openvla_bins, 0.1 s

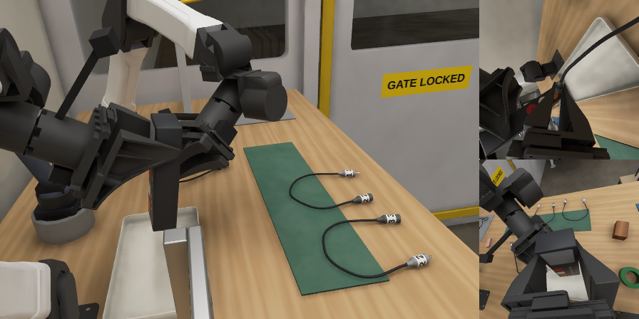R -94 -24 477, 81 31 51, 34 47 -82, 55. L -126 32 586, -49 80 -33, 58 59 57, 13. Camera 1255, -6 -89 -45

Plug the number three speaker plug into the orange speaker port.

128 128 128 128 128 128 171 128 128 128 128 128 128 29
